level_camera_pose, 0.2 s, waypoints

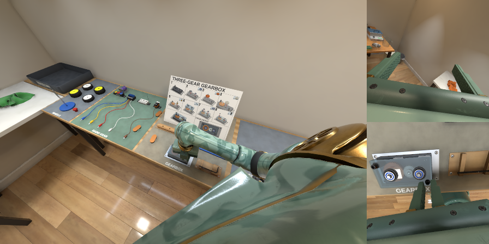R 12 579 273, 0 100 -1, 97 0 -25, 13. L -637 30 -252, -97 7 -22, -23 -29 93, 110. Base. Head -31 48. Camera 640, 0 75 66, 100 0 0
R503645318500600499597500475013 L341508187403507478477471593110 B500500500 E500500

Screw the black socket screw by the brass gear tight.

R504645318499600499598501522013 E501500
